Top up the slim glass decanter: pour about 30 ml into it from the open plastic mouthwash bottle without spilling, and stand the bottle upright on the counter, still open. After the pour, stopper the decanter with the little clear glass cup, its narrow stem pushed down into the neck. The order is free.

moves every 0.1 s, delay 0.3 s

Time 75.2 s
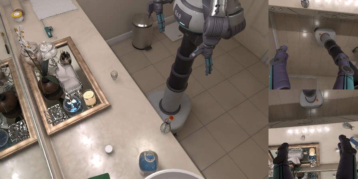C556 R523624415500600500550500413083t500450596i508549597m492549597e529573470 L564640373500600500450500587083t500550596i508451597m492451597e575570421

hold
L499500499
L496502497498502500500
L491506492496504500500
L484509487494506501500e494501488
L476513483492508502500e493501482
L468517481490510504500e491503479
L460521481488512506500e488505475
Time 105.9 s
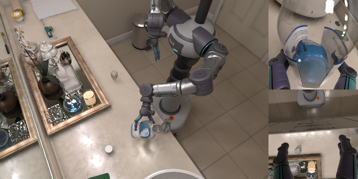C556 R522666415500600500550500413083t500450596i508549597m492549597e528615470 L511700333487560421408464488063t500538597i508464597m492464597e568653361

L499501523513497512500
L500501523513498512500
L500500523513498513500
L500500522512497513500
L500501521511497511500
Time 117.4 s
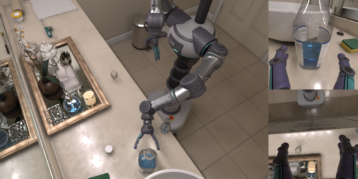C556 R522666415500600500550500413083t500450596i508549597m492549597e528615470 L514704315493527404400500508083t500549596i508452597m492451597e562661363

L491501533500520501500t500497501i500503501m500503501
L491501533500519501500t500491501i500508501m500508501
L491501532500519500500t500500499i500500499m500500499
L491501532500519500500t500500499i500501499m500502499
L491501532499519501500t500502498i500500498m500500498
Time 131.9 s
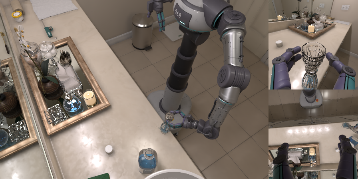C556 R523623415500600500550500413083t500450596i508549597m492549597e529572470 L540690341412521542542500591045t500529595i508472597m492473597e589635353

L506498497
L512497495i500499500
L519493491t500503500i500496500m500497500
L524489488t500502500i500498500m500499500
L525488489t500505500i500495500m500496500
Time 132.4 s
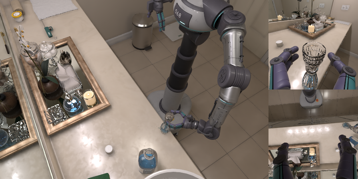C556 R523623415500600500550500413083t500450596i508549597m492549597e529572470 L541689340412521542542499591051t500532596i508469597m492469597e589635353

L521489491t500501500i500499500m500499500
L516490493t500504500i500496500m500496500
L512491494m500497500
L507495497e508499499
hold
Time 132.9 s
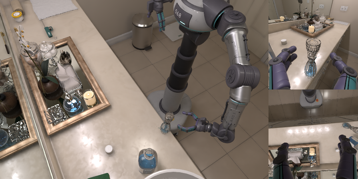C556 R523623415500600500550500413083t500450596i508549597m492549597e529572470 L552685335411521542542500591058t500536596i508465597m492466597e596632352

hold
hold
hold
hold
hold
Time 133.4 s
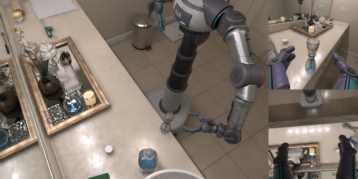C556 R523623415500600500550500413083t500450596i508549597m492549597e529572470 L556682333412521542542499591063t500538596i508463597m492463597e599631351

hold
hold
hold
hold
hold
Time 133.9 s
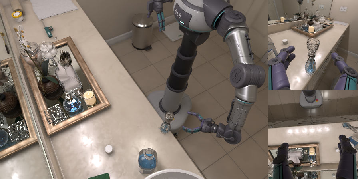C556 R523623415500600500550500413083t500450596i508549597m492549597e529572470 L556682333412521542542499591064t500538596i508463597m492463597e599631351

hold
hold
hold
hold
hold
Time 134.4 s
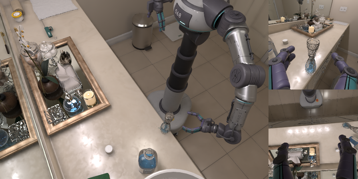C556 R523623415500600500550500413083t500450596i508549597m492549597e529572470 L556682333412521542542500591064t500538596i508463597m492463597e598631351

hold
hold
hold
hold
hold
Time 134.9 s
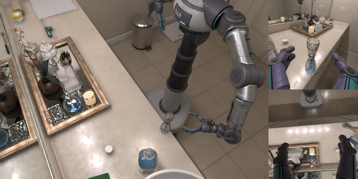C556 R523623415500600500550500413083t500450596i508549597m492549597e529572470 L556682333412521542542500591064t500538596i508463597m492463597e598631351

done
